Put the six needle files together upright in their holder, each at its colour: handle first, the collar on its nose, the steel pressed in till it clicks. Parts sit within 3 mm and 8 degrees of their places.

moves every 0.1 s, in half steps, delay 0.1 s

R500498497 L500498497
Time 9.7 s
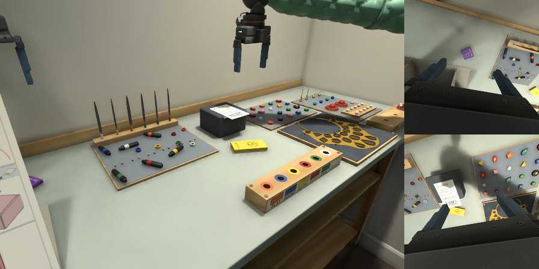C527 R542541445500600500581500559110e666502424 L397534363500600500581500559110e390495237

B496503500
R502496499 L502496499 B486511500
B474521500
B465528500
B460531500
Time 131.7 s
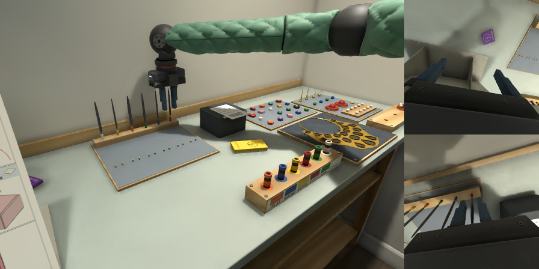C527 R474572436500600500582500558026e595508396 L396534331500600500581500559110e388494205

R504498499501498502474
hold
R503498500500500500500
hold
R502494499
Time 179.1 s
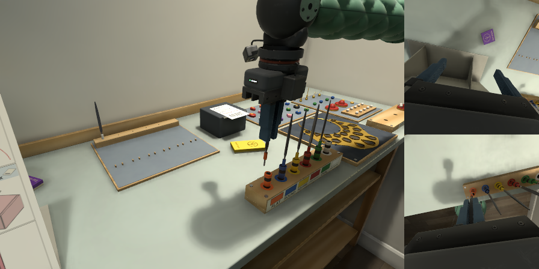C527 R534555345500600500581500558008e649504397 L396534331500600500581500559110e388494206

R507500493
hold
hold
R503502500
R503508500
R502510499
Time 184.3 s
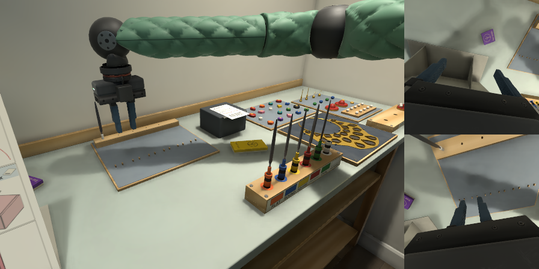C527 R450568386501600500581500558026e579509392 L395534331500600500581500559110e388494206

R424506542e405500460
R436504538
R456502531
R470500524
R486498515
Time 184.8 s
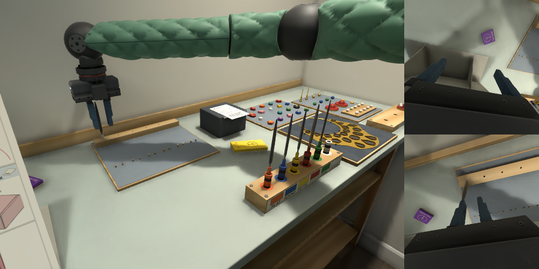C527 R432570396500600500581500558026e560509384 L395534331500600500581500559110e388494206

R498498504
hold
hold
hold
hold
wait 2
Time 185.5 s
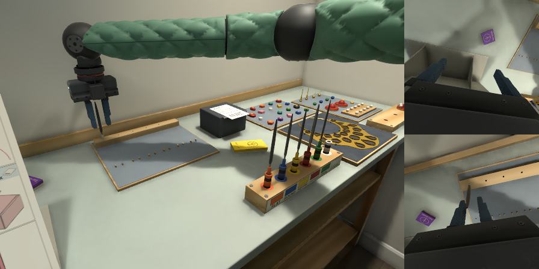C527 R431570397500600500581500558026e558509383 L395534331500600500581500559110e388494205

R506496501
hold
hold
R502498499
R496500505
R489502515
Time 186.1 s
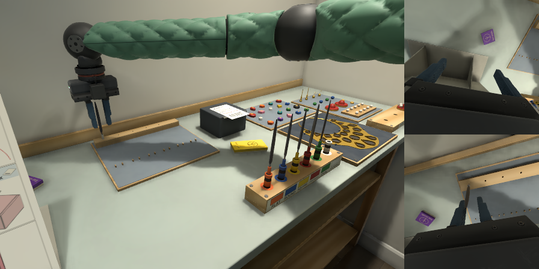C527 R431570398500600500581500558026e558509383 L396534331500600500581500559110e388494206

R485502520
R487504519
R492502513
R497500510
hold
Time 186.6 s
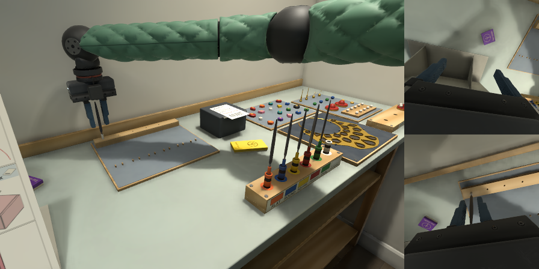C527 R428572402500600500581500558026e554510380 L395534331500600500581500559110e388494206

hold
R502496499500500500474
hold
hold
hold
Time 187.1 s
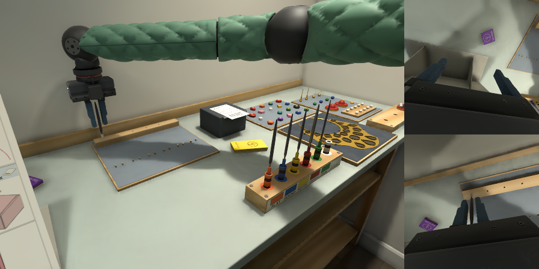C527 R427572403500600500581500558008e553510380 L396534331500600500581500559110e388494206

R504494499
R504476499
R506456498
R526454491e503484505
R551464486e531490520
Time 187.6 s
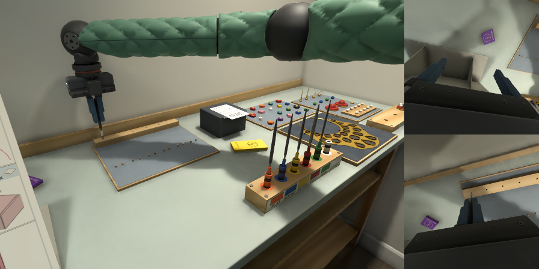C527 R427568403500600500581500558006e553508380 L395534331500600500581500559110e388494206

R582472484e563498534
R598478482e583504537
R605482482
R609484481
R606486481
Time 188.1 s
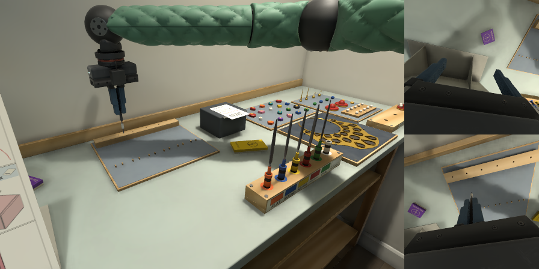C527 R448561399499600501581500558006e576505391 L396534331500600500581500559110e388494206

R608486482e588504523
R609486481e590502519
R609486484e588500516
R610488483
R609490484
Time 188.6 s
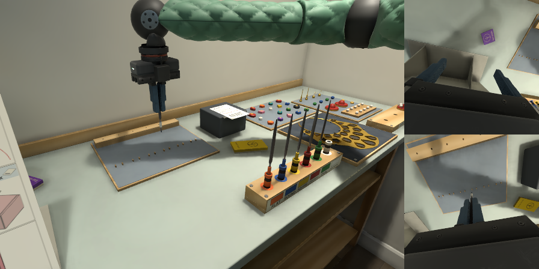C527 R476558394499600501581500558006e604504398 L396534331500600500581500559110e388494205

R610490483
R609490484
R609490484e594500497
R610490483e599496494
R610492483
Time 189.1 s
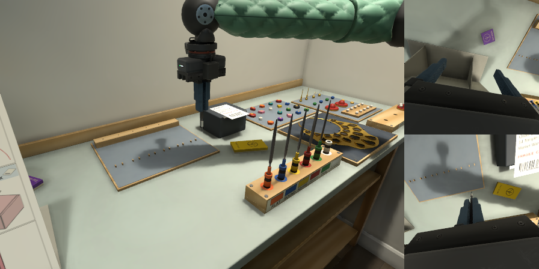C527 R505556389500600501581500558006e631504399 L396534331500600500581500559110e388494205

R609494484
R607492485
R609492484
R606494483
R609494484e594492467
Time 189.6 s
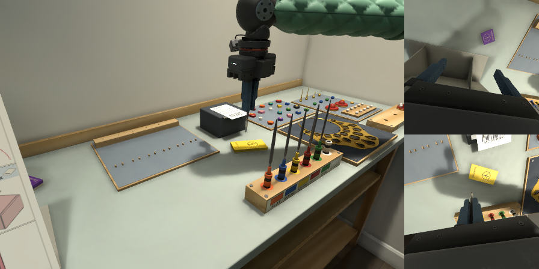C527 R534554385500600500581500558006e660503394 L396534331500600500581500559110e388494205

R609494484
R606494483
R606498483
R604498484
R593500485
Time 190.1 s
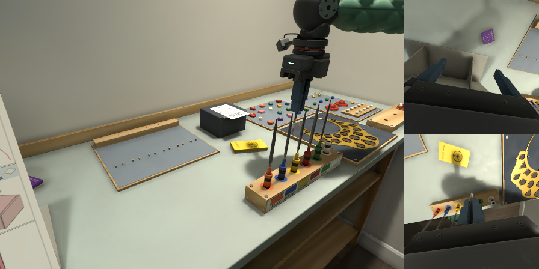C527 R563553381500600500581500558006e689501381 L396534331500600500581500559110e389494206

R581502486
R561506489
R539506492
R517504496
R503500498
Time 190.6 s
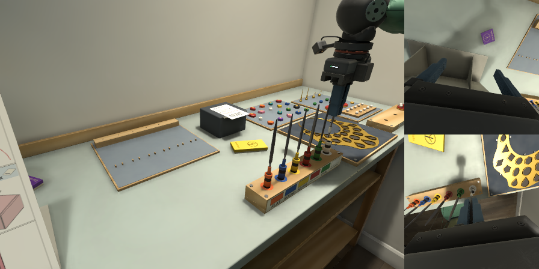C527 R582555378500600500581500558006e708499368 L396534331500600500581500559110e388494206

hold
hold
hold
hold
hold
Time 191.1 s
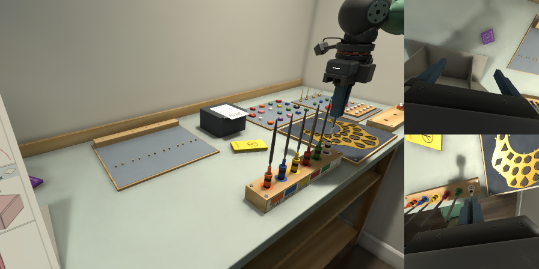C527 R582555378500600500581500558006e708499368 L396534332500600500581500559110e389494206

R498496497
hold
hold
hold
R500500497
R500506497
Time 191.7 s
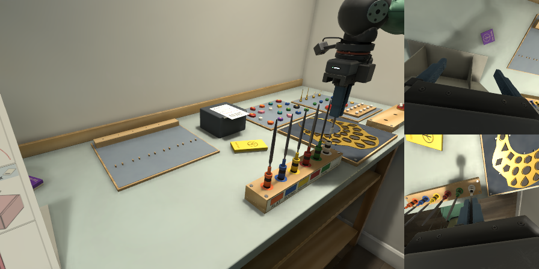C527 R582555378500600500581500558006e708499368 L396534332500600500581500559110e389494206

R500510497
R500510497
R500512497
R500516497
R500518497
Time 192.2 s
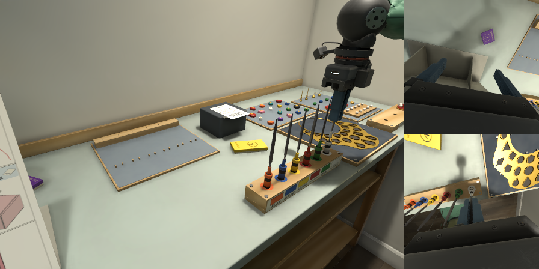C527 R582558378500600500581500558006e708500368 L396534332500600500581500559110e389494206

R499516498
R499514498
R500518497
hold
hold
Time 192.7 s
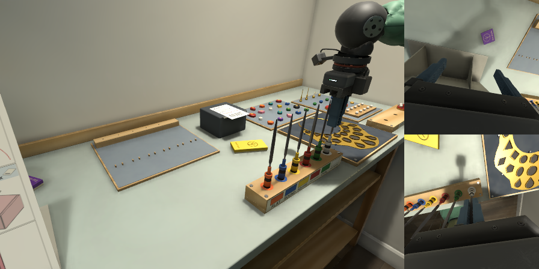C527 R582562378500600501581500558008e708501368 L396534331500600500581500559110e389494206

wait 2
R500506497
R500502497
R500496497
R500492497
R500490497
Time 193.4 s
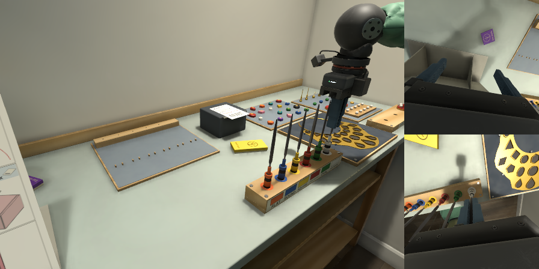C527 R582562378500600500581500558007e708501368 L396534332500600500581500559110e389494206

hold
hold
hold
R500502497
R500504497500500500519
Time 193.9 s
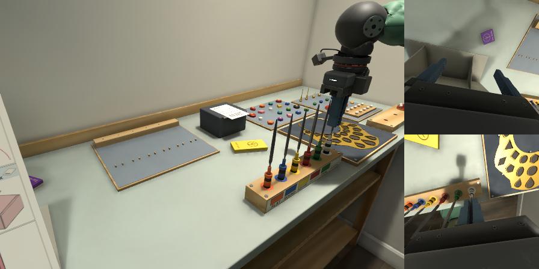C527 R582561378500600500581500558007e708501368 L396534332500600500581500559110e389494206

hold
R500498497
hold
hold
hold
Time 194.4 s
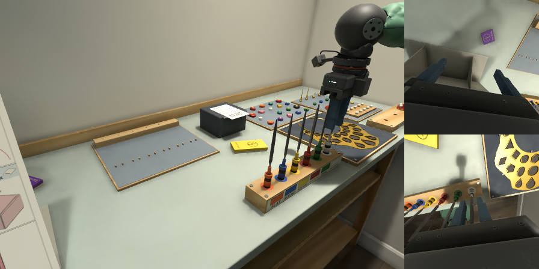C527 R582562378500600500581500558026e708501368 L396534332500600500581500559110e389494206

R500494500
R499478498
R500458497e493490507
R500438497e493484507
R500422497e491482509
R500414497
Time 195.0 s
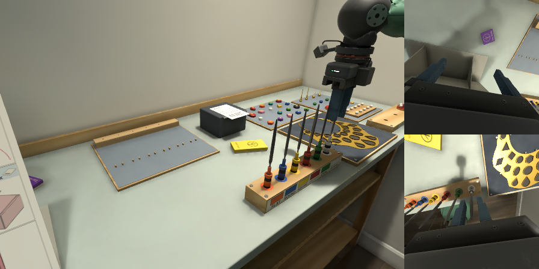C527 R582555378500600500581500558026e708499368 L396534332500600500581500559110e389494206

R499414498
R499422498
R500436497
R500450497
R500466497
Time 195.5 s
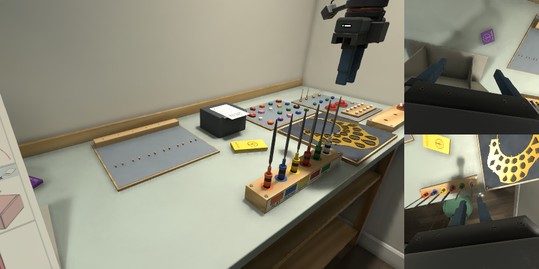C527 R582534378500600500581500558026e707495369 L396534332500600500581500559110e389494206

R500480497
R500492497
hold
hold
hold
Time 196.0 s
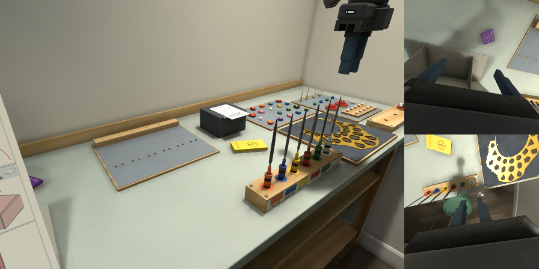C527 R582530378500600500581500558026e707494369 L396534332500600500581500559110e389494206

hold
hold
hold
hold
hold
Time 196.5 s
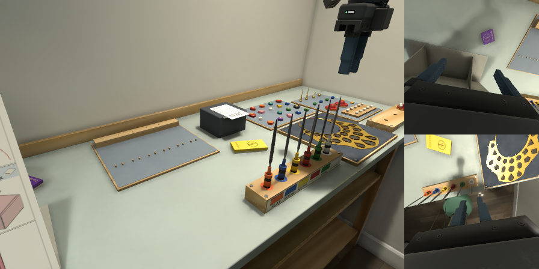C527 R582530378500600500581500558026e707494369 L396534332500600500581500559110e389494206

done
